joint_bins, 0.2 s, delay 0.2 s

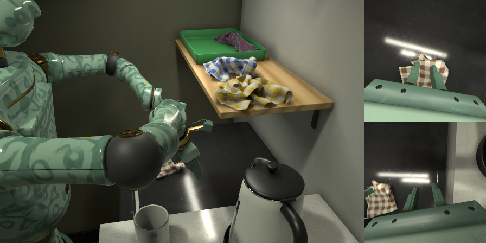R joints 107 28 -108 106 -130 78 49, 528 -88 127, 37 7 -92, 21 -98 0, 32. L joints 87 39 -95 110 84 -86 -79, 513 144 59, 35 -5 -93, -2 -100 5, 28. Torso joints 324. Base. Camera 348 -768 679, 18 86 -48, 98 -21 -1

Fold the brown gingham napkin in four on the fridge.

128 128 128 128 128 128 128 75 121 128 128 122 121 137 122 64 128 128 128 128
